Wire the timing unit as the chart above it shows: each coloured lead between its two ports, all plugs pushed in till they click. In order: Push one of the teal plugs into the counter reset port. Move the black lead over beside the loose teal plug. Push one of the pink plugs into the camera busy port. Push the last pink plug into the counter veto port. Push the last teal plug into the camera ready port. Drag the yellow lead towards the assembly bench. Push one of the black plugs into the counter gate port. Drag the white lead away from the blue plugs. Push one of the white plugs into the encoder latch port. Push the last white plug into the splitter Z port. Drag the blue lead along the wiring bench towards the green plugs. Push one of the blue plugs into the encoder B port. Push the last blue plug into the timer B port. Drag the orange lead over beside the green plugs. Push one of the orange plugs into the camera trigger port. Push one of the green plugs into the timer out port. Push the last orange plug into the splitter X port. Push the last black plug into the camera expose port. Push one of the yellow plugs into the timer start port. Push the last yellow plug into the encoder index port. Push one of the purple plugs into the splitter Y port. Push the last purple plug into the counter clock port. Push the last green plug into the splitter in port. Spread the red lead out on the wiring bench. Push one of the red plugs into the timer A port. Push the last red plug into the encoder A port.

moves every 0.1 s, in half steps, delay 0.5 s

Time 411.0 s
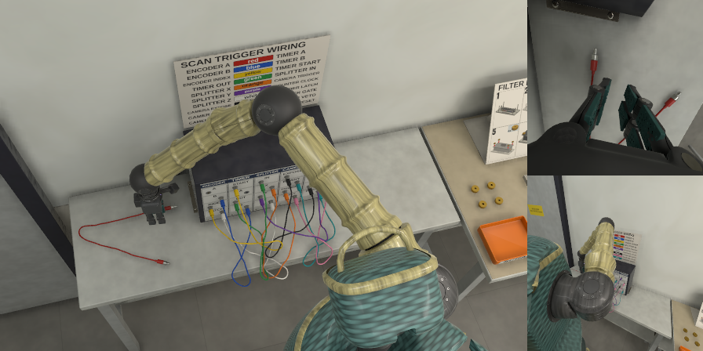C560 R429912449500600500511500401026e516773449

hold
hold
hold
hold
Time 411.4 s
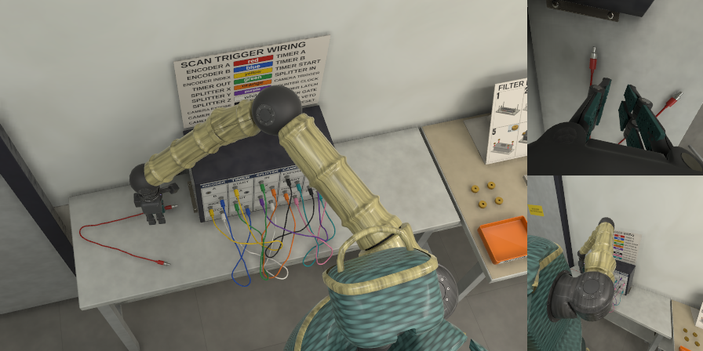C560 R429912449500600500511500401026e516773449

hold
hold
hold
hold
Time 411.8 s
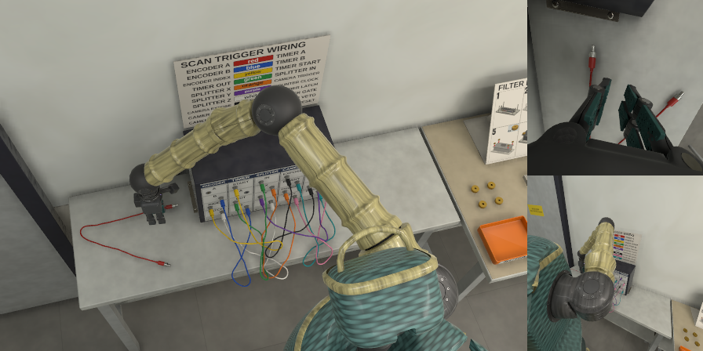C560 R429912449500600500511500401026e516773449

hold
hold
hold
hold
